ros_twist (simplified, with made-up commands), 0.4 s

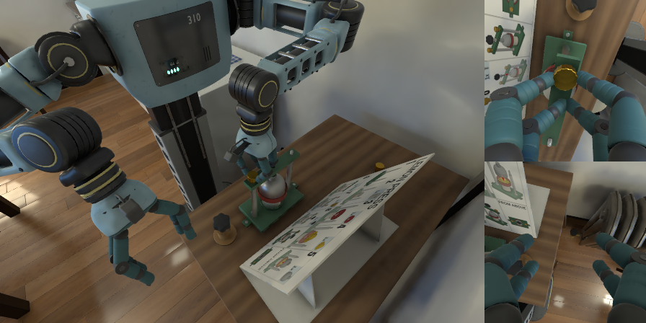R 445 -278 260, 49 10 -86, 20 -98 0, 69, tips 19 -43 131, 19 42 131, -19 43 131, -19 -42 131. L 386 -16 203, 0 1 -100, -98 -18 0, 19, tips 20 18 130, 19 -17 130, -19 -3 131, -19 6 131. Base. Camera 655 -251 620, -56 40 -73, 64 76 -7

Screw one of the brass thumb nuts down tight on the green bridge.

right_twist: {linear: {x: 0.000, y: 0.000, z: 0.000}, angular: {x: 0.00, y: 0.00, z: 0.00}}
right_gripper: {position: 0.069}
right_thumb: {thumb_x: 0.000, thumb_y: 0.000, thumb_z: 0.000}
right_index: {index_x: 0.000, index_y: 0.000, index_z: 0.000}
right_middle: {middle_x: 0.000, middle_y: 0.000, middle_z: 0.000}
right_ring: {ring_x: 0.000, ring_y: 0.000, ring_z: 0.000}
left_twist: {linear: {x: 0.001, y: 0.000, z: 0.000}, angular: {x: 0.00, y: 0.00, z: 0.00}}
left_gripper: {position: 0.016}
left_thumb: {thumb_x: 0.004, thumb_y: 0.074, thumb_z: 0.040}
left_index: {index_x: 0.000, index_y: -0.111, index_z: 0.078}
left_middle: {middle_x: 0.000, middle_y: -0.107, middle_z: 0.096}
left_ring: {ring_x: 0.000, ring_y: 0.106, ring_z: 0.095}
cmd_vel: {linear: {x: 0.000, y: 0.000}, angular: {z: 0.000}}
